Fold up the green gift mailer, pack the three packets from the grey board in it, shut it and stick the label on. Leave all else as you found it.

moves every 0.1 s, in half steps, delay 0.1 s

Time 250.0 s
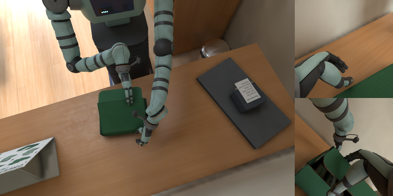C570 R470710334504591458514458410081t513489603i518589604m503590605e398712379 L479726287449585509489482598022t513478604i517444605m504444605e510681379

R500502500 L500500517t500494500i500507500m500505500
R500504500i499499500 L500498517t500494500i500507500m500505500
R500504500 L498498518i500506500m500506500
R499504498m500498500 L499498515t499496500i500507499m500506499
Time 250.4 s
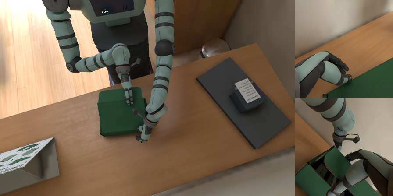C570 R470711334504591459514458410081t513489603i518591604m503591605e397712379 L479727290449585509489483598008t513470604i517450606m504451606e512686382

R500502494491500499500i500498501m500498501 L498500511t499497500i500506499m500506499
R500500489485500499500 Lt499498501m500504500
R500500483485500499500 L498500507t499501500m500501500
R503500478489500498500t500502501 L498500507t500492497i499509497m500503499
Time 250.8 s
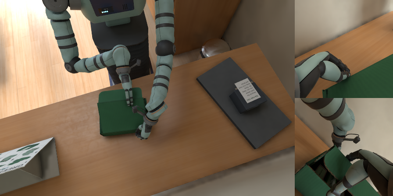C570 R471712332505588453513453413081t513488603i517590604m503590605e396711378 L479727292449585509489482598000t514464604i518455606m504458605e513689384

R502502476i500498501m500498500 L498500507t502482491i499517493m500507496
R501504474t500504501e495482481 L499500509t502477488i498521490m501509495
R502502471 L500500506t501486493i500515494m501505497
R502506471t500507502 Lt501496498i501510497m500501500
